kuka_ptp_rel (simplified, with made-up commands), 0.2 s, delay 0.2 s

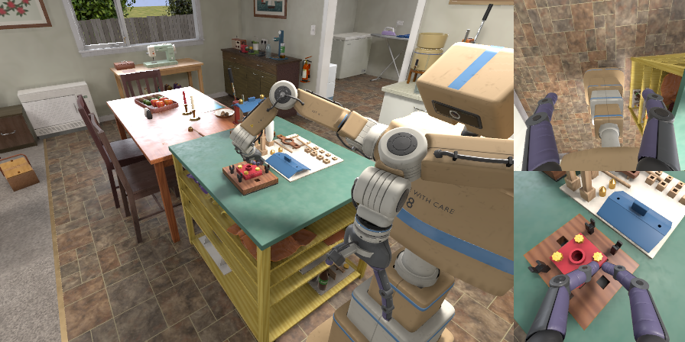R joints -48 133 -8 84 -67 19 -27, 191 -702 116, -48 -42 -77, -65 76 0, 3, tips 0 -8 146, 0 11 146. L joints 135 -11 -120 68 -70 53 -102, 408 41 264, 0 0 -100, 0 -100 0, 126, tips 0 75 146, 0 -74 147. Torso joints 485. Base. Camera 764 242 768, -44 -72 -53, -85 53 -2

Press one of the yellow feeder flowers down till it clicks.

R: PTP_REL {A1 -0.11, A2 0.24, A3 0.34, A4 -5.88, A5 -1.82, A6 7.24, A7 -0.11}
R: GRIP(0.0)
R: SET_thumb({thumb_x 0.0, thumb_y 1.8, thumb_z -0.3})
R: SET_index({index_x 0.0, index_y -1.3, index_z 0.1})
